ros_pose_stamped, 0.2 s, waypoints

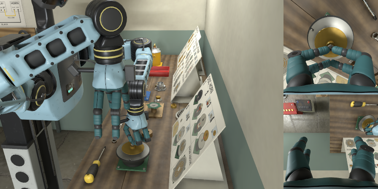R 359 -364 352, 0 0 -100, 0 100 0, 112, tips 19 -66 131, 19 66 131, -19 66 131, -19 -66 131. L 359 -65 73, 0 0 -100, -59 81 0, 3, tips 19 9 109, 19 -10 107, -19 -6 108, -19 6 108. Base. Camera 495 -879 644, -12 90 -41, 99 12 -3
right_pose: {position: {x: 0.3587, y: -0.3641, z: 0.3517}, orientation: {x: 0.000, y: -1.000, z: -0.001, w: 0.000}}
right_gripper: {position: 0.1117}
right_thumb: {thumb_x: 0.0186, thumb_y: -0.0659, thumb_z: 0.1311}
right_index: {index_x: 0.0186, index_y: 0.0658, index_z: 0.1312}
right_middle: {middle_x: -0.0186, middle_y: 0.0658, middle_z: 0.1312}
right_ring: {ring_x: -0.0186, ring_y: -0.0658, ring_z: 0.1312}
left_pose: {position: {x: 0.3589, y: -0.0654, z: 0.0725}, orientation: {x: 0.310, y: -0.951, z: 0.001, w: 0.002}}
left_gripper: {position: 0.0033}
left_thumb: {thumb_x: 0.0186, thumb_y: 0.0095, thumb_z: 0.1087}
left_index: {index_x: 0.0186, index_y: -0.0100, index_z: 0.1075}
left_middle: {middle_x: -0.0186, middle_y: -0.0057, middle_z: 0.1080}
left_ring: {ring_x: -0.0186, ring_y: 0.0059, ring_z: 0.1082}
base: {forward: 0.0000, left: 0.0000, turn_left: 0.000}

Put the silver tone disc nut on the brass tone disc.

right_pose: {position: {x: 0.3591, y: -0.3637, z: 0.3517}, orientation: {x: 0.000, y: -1.000, z: -0.001, w: 0.000}}
right_thumb: {thumb_x: 0.0186, thumb_y: -0.0658, thumb_z: 0.1312}
right_index: {index_x: 0.0186, index_y: 0.0657, index_z: 0.1312}
right_middle: {middle_x: -0.0186, middle_y: 0.0657, middle_z: 0.1312}
right_ring: {ring_x: -0.0186, ring_y: -0.0657, ring_z: 0.1312}
left_pose: {position: {x: 0.3636, y: -0.0709, z: 0.0705}, orientation: {x: 0.093, y: -0.996, z: 0.003, w: -0.001}}
left_gripper: {position: 0.0000}
left_thumb: {thumb_x: 0.0186, thumb_y: 0.0056, thumb_z: 0.1066}
left_index: {index_x: 0.0186, index_y: -0.0038, index_z: 0.1039}
left_middle: {middle_x: -0.0186, middle_y: -0.0008, middle_z: 0.1042}
left_ring: {ring_x: -0.0186, ring_y: 0.0013, ring_z: 0.1052}
base: {forward: 0.0004, left: -0.0009, turn_left: 0.000}
